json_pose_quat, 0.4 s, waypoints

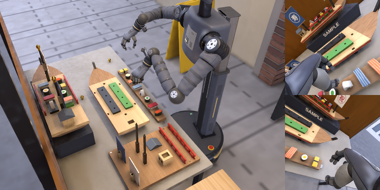R 427 -300 185, 1 0 -100, 100 0 1, 42, tips 15 19 124, 24 76 125, 7 75 126, -10 40 66, -21 39 60. L 454 8 114, 1 0 -100, -97 -22 0, 18, tips 15 -24 125, 15 -69 126, 7 -44 74, -10 -40 66, -21 -39 60. Base. Camera 779 1298 1205, -20 -72 -67, -96 28 -1
{"right": {"position": [0.427, -0.300, 0.185], "rotation": [0.001, 0.706, 0.709, 0.003], "gripper": 0.042, "thumb": [0.015, 0.019, 0.124], "index": [0.024, 0.076, 0.125], "middle": [0.007, 0.075, 0.126], "ring": [-0.010, 0.040, 0.066], "little": [-0.021, 0.039, 0.060]}, "left": {"position": [0.454, 0.008, 0.114], "rotation": [0.001, -0.782, 0.623, -0.003], "gripper": 0.018, "thumb": [0.015, -0.024, 0.125], "index": [0.015, -0.069, 0.126], "middle": [0.007, -0.044, 0.074], "ring": [-0.010, -0.040, 0.066], "little": [-0.021, -0.039, 0.060]}, "base": [0.000, 0.000, 0.000]}

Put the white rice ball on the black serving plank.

{"right": {"position": [0.431, -0.300, 0.184], "rotation": [0.000, 0.706, 0.709, 0.001], "index": [0.023, 0.076, 0.125]}, "left": {"position": [0.457, 0.008, 0.113], "rotation": [-0.001, -0.782, 0.623, -0.002], "gripper": 0.017, "thumb": [0.014, -0.024, 0.124], "index": [0.015, -0.069, 0.125], "middle": [0.006, -0.044, 0.074]}, "base": [-0.025, 0.000, -0.004]}
